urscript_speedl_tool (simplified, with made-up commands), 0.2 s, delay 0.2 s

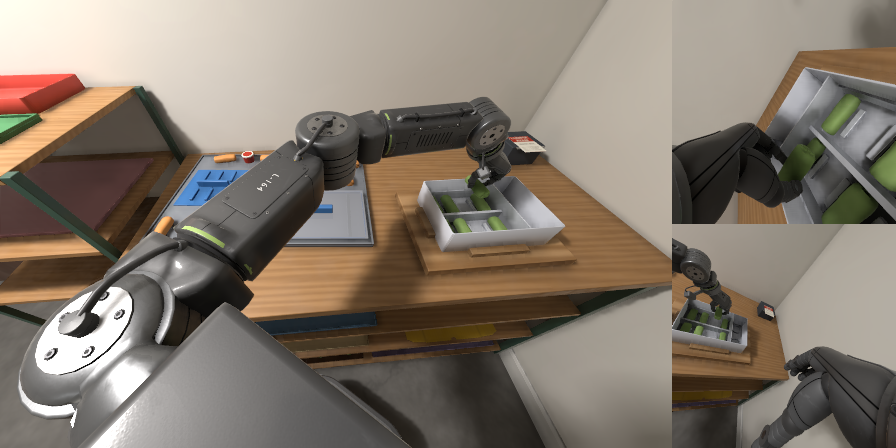R 453 85 40, 0 100 0, 54 0 84, 81, tips 13 -10 103, 18 89 104, 3 90 105, -11 90 102, -24 88 86. L 360 358 452, -2 96 28, -100 0 -6, 13, tips 14 -22 104, 13 -57 105, 6 -38 53, -8 -36 47, -18 -35 43. Base. Head 33 48. Camera 474, 0 75 66, 100 0 0

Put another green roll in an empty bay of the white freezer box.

right: speedl(in_tool([0.000, 0.000, 0.000, 0.00, 0.00, 0.00]), a=5)
right: rq_move(0)
right: set_thumb([0.000, 0.000, 0.000])
right: set_index([0.000, 0.000, 0.000])
right: set_middle([0.000, 0.000, 0.000])
right: set_ring([0.000, 0.000, 0.000])
right: set_little([0.000, 0.000, 0.000])
left: speedl(in_tool([0.032, 0.001, 0.111, 0.00, 0.00, 0.00]), a=5)
left: rq_move(255)
left: set_thumb([0.000, 0.000, 0.000])
left: set_index([0.000, 0.000, 0.000])
left: set_middle([0.000, 0.000, 0.000])
left: set_ring([0.000, 0.000, 0.000])
left: set_little([0.000, 0.000, 0.000])
set_base([0.000, 0.000, 0.00])
set_head([0.00, 0.00])
